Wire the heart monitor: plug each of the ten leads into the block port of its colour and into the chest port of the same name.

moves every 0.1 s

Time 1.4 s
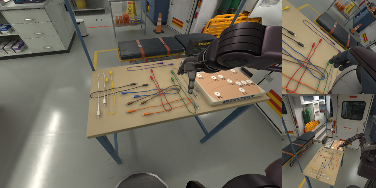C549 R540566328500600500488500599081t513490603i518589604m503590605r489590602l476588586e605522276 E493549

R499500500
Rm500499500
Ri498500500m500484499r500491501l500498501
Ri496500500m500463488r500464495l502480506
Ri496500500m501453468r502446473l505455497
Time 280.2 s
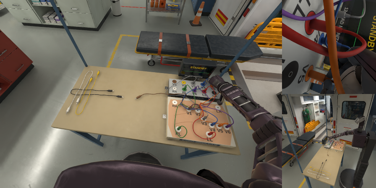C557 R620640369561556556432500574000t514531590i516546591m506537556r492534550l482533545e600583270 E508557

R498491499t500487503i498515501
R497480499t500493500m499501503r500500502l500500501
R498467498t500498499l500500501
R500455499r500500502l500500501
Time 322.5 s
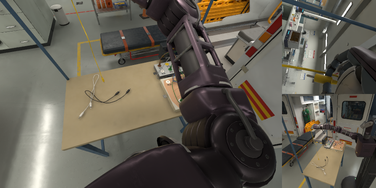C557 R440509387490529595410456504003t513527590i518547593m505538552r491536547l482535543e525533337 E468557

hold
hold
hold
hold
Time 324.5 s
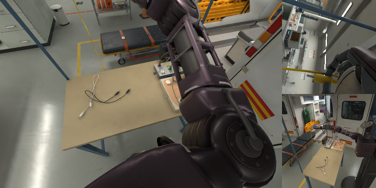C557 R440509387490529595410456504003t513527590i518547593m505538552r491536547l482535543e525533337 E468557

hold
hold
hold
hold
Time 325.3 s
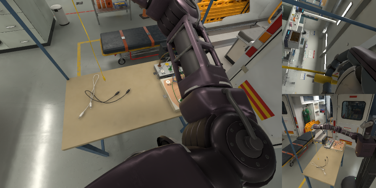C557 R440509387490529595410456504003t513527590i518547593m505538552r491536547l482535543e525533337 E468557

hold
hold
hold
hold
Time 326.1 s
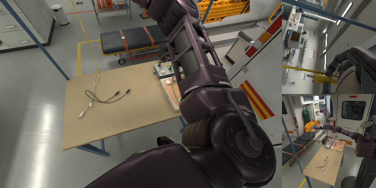C557 R440509387490529595410456504003t513527590i518547593m505538552r491536547l482535543e525533337 E468557

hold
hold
R511509499498503499500
R523519501495507497500e516504502
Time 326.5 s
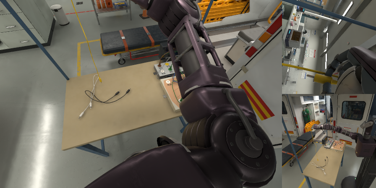C557 R442511387493530595410457507003t513527590i518547593m505538552r491536547l482535543e526533337 E468557

R536529503493511496500e525506502
R542533503492513495500t503510496i500490494
R545537503491514494500t502512495i500488493
R544537504490514494500t503513494i502487492
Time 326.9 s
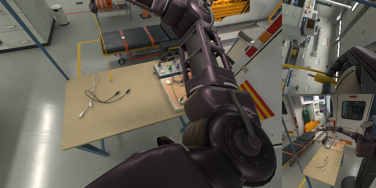C557 R459524389511540591410465526003t513527590i515547593m505538552r491536547l482535543e536536337 E468557

R544538505490514494500t503515493i503486491
R544538504490514495500t503517491i503484489
R545538503491513495500t503518490i504483488e529509496
R547538501492512495500e534502493
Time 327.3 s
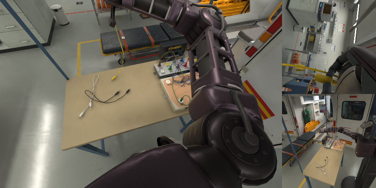C557 R477539391529550582414476546002t513528590i516546592m505538552r491536547l482535543e546540337 E468557

R549539497493510496500e538505491
R551541494494508497500e542511488
R552542491496506498500e546515484
R552542490497505498500t503516492i503485490
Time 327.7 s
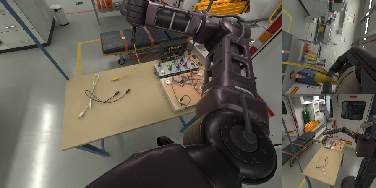C557 R497556389539554575419482555002t513528590i515546592m505538552r491536547l482535543e562544332 E468557

R552541489497504498500t504517491i504484489
R552541489497504498500t504518490i504483488
R552542489497505498500t503516491i503484489
R552542490497505498500t502511495i502489493
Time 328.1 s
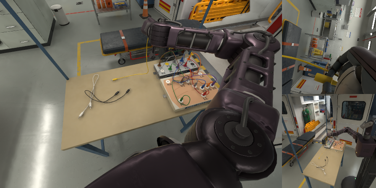C557 R518572385545555570422486561002t514527590i516546592m505538552r491536547l482535543e579548323 E468557

R552539491498507498500t502509496i502490494l500501500
R552536491498510498500t502510496
R552532492498514498500t502509496
R552530494498517498500i501491494
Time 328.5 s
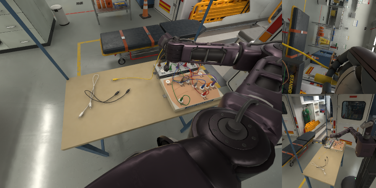C557 R539586382555556562431490572003t514527590i516547593m505538552r491536547l482536542e590549312 E468557

R552527496498519498500
R553526496498520498500
R553526496498521498500
R553526496498521498500
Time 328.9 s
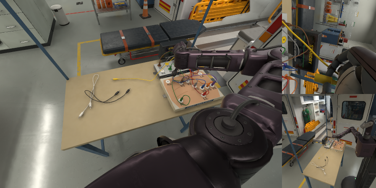C557 R560597380571556543452493587003t514527590i517547592m505538552r491536547l482536542e594549308 E468557

R553527496498521498500
R551528496498520498500t502511495i500489493
R544534496499517498500t503513494i501488492
R535541497499513498500t503514493i501486491
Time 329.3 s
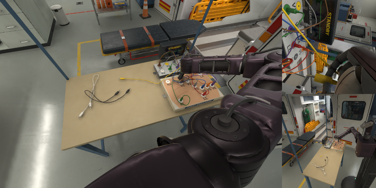C557 R580609378581555523475496597003t513527590i516546592m505538552r491536547l482536542e594550307 E468557

R520549498499508499500t503516492i502485490
R508552500t503518491i504484489
R501552499500501500500t503518490i504483488
R499546499e481521516
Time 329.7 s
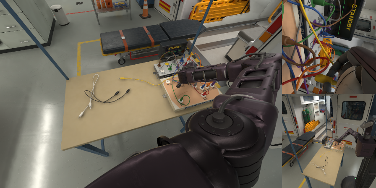C557 R584629378582554518480497598002t514528590i515546592m505538552r491536547l482536542e589557312 E468557

R498536499
R498524500
R499514499t503516492i504485490
Rt502511495i502489493
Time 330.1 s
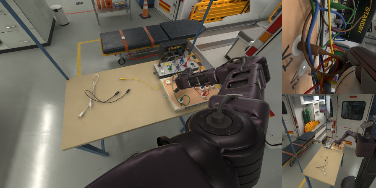C557 R584638378582554519480496598002t514528590i515546592m505538552r491536547l482536542e584562316 E468557

Rt502509496i502491495
hold
hold
hold
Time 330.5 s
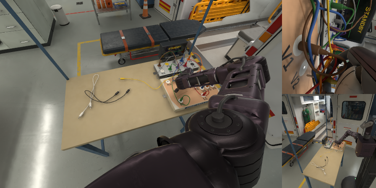C557 R584638378582554519480496598003t513527590i518547593m505538552r491536547l482536542e584563316 E468557

hold
R498499500
hold
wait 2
R498500501
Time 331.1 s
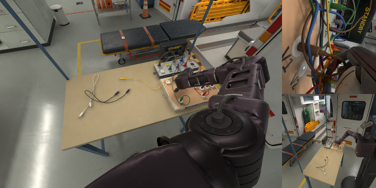C557 R583638378582554519480496598003t513527590i518547593m505538552r491536547l482536542e584563316 E468557

R496500503
R496503504
R496505503
R498504502
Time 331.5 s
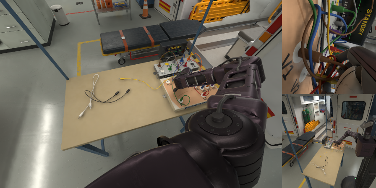C557 R582640380582554519480496598003t513527590i518547593m505538552r491536547l482536542e582564317 E468557

hold
hold
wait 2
R499501499
R499502499
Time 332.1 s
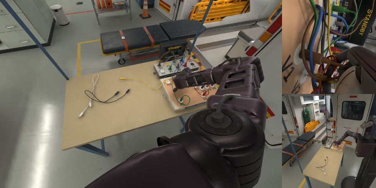C557 R582640380582554519480496598003t513527590i518547593m505538552r491536547l482536542e582564317 E468557

R499504499
R500505499
R500504499
hold
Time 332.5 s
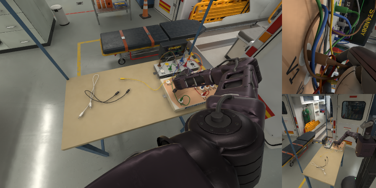C557 R582642380582554519480496598002t513527590i518547593m505538552r491536547l482536542e581565317 E468557

Rt503511495i500489493
Rt503513494i500487492
Rt503514493i501486491
Rt503516492i503485490
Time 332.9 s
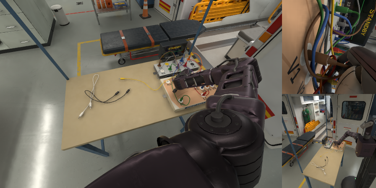C557 R582642380582554519480496598002t513527590i516546592m505538552r491536547l482536542e581565318 E468557

Rt504517491i503483489
R499500499502500500500t505521488i504480485
R499499497506500499500t505522487i505480484
R498500497508500499500
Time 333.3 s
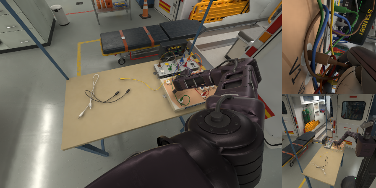C557 R582642380582553521480492598002t512528590i516546592m505538552r491536547l482536542e581566317 E468557

R499502498t505522486i505480484
R499505499t505521488i505481486
R499507499t506522486i505480484
R499509498
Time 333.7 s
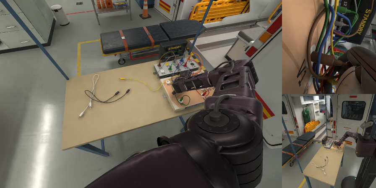C557 R582643380582552523480489597002t512528590i516546592m505538552r491536547l482536542e580568318 E468557

R500510498t506522486
R500510498
R499509499
hold
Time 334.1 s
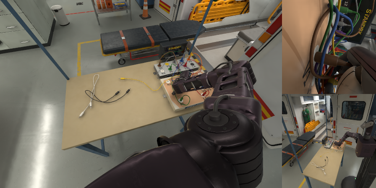C557 R583644380582552523480488597001t510529589i515547592m505538552r491536547l482536542e580569319 E468557

hold
hold
R499507499498500502500
R499507499498500505500
R500508499498500506500
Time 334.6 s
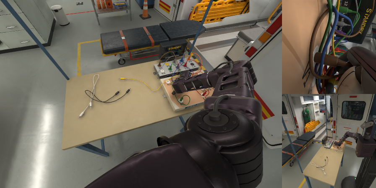C557 R583644380581554522481488597001t510529589i515547592m505538552r491536547l482536542e581568318 E468557

R500508499498499505500
R499509499
R499510499
hold
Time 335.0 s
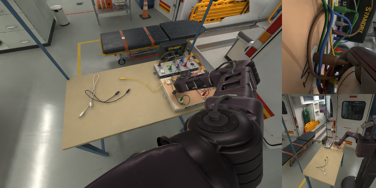C557 R583645380578558522481488597001t509529589i515547592m505538552r491536547l482536542e582568318 E468557

hold
hold
R499502499t509520489
R499497499
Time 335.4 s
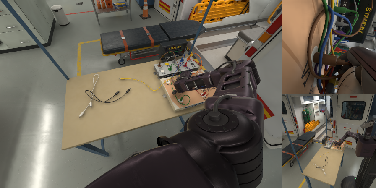C557 R582645380578559522481488597001t509529589i515547592m505538552r491536547l482536542e582567317 E468557

R499493500
R499492499499500499500
R499493499497500497500t507520488i505480485
R498494499495500495500t506518490i504481487
